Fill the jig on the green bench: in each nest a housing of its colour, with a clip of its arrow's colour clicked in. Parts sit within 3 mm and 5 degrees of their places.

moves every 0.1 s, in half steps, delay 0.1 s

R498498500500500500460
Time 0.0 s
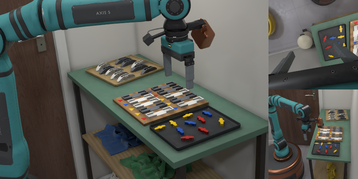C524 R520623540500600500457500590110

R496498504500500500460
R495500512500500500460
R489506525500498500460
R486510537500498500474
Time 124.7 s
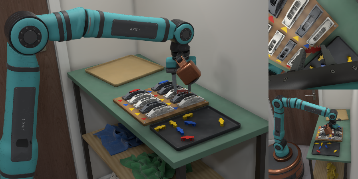C524 R529669627500600499600500492043

R461516646502438500500
R466522628502442500500
R471526609500448502500
R478524583500458502500
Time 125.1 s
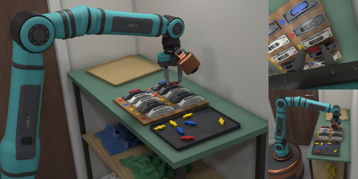C524 R522671651500600500596500526043

R483518561502470500500
R490512535502482500500
hold
hold
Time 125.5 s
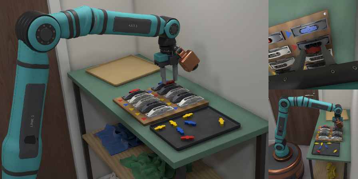C524 R519675662500600500589500545043

hold
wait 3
R500498496
hold
hold
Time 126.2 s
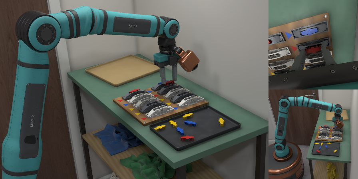C524 R519675663500600500589500546043

R500496496
hold
R500496498
hold
R500502498
R498508498500498500500
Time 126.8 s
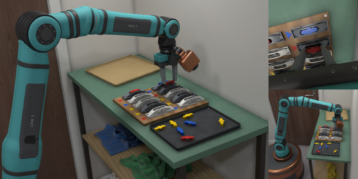C524 R520675663500600500589500546043

R498514498
R498516498
R500514498
R500512498
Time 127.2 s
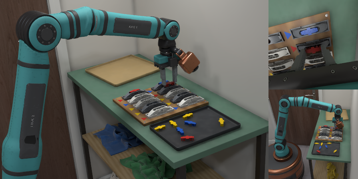C524 R519677663500600500588500547043

R500508498
hold
hold
R498500496500500500490
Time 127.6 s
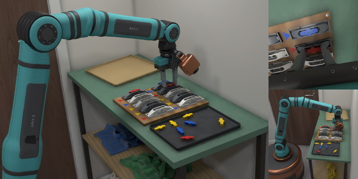C524 R520679663500600500588500547044

R498498498500500500490
R498498498500500500490
R498498498500500500490
hold
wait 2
